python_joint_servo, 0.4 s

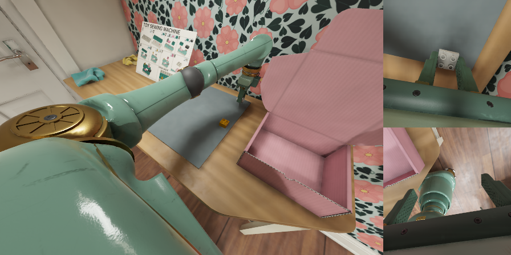R joints 133 49 -98 108 -108 122 -162, 457 -228 229, 0 0 -100, 0 -100 0, 110. L joints 89 21 -52 44 103 -128 -18, 674 285 58, 1 0 -100, 98 21 1, 31. Torso joints 243. Base. Head 49 49. Camera 159 58 424, 43 50 -75, 75 -66 0
right.servo_j([2.320, 0.857, -1.707, 1.893, -1.885, 2.131, -2.833])
right.gripper.move(0.110)
left.servo_j([1.551, 0.373, -0.913, 0.766, 1.791, -2.230, -0.309])
left.gripper.move(0.031)
torso.move(0.243)
base.move(0.000, 0.000, 0.000)
head.move(0.851, 0.851)

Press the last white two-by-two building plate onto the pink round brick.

left.servo_j([1.524, 0.687, -0.935, 1.205, 2.176, -2.495, -0.002])
left.gripper.move(0.020)
